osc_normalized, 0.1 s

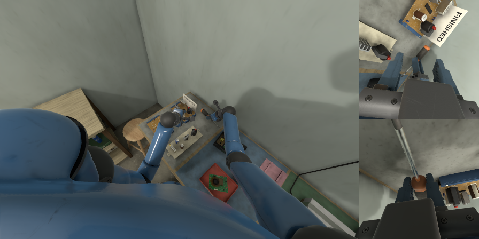R 691 -34 856, 33 43 -84, -80 61 0, 26. L 525 136 1008, 67 -12 -73, 74 5 67, 57. Base. Camera 98 21 1622, 54 17 -83, 30 -95 0

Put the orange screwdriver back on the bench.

[0.000, 0.000, -0.065, 0.000, 0.000, 0.000, 0.99, 0.000, 0.000, 0.000, -0.001, 0.004, 0.001, -0.20, 0.000, 0.000, 0.000]
